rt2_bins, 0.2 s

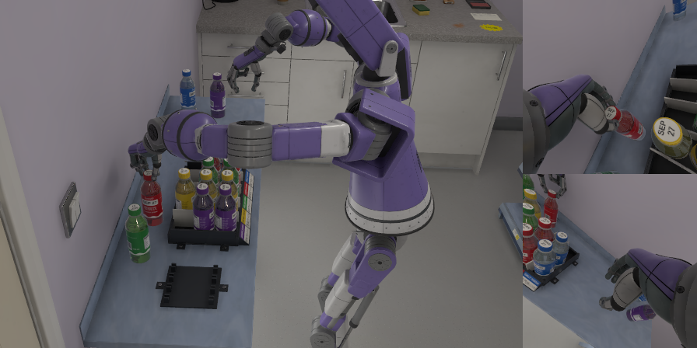R 418 -241 243, 0 0 -100, 94 34 0, 39, tips 15 20 124, 24 74 125, 7 74 125, -10 40 66. L 575 197 171, 2 -2 -100, -88 47 -2, 25, tips 15 -27 124, 24 -67 125, 6 -67 125, -10 -41 64. Base. Camera 0 1376 1082, 18 -80 -58, -97 -23 3

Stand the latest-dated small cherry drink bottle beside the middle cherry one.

0 128 128 128 128 128 128 152 128 128 128 128 128 128 128 128 128 128 128 128 127 128 131 128 128 128 231 128 126 127 127 130 128 128 130 127 128 127 127 128 128 128
